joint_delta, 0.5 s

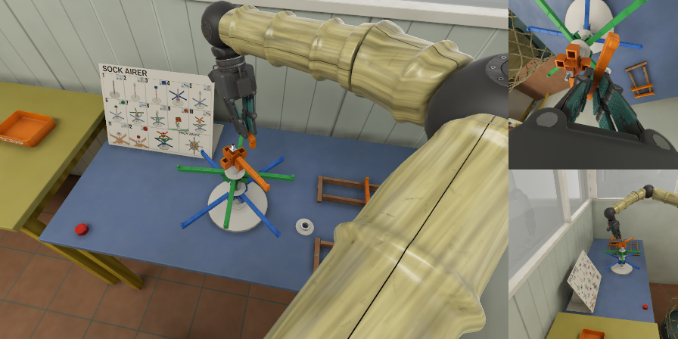R joints 104 33 70 93 -74 -99 12, 741 -161 1068, -26 -26 -93, 71 -70 0, 11. Torso joints 730. Camera 273 -302 1552, 58 14 -80, 25 -97 1

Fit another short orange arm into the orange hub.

R499434509494499503471489
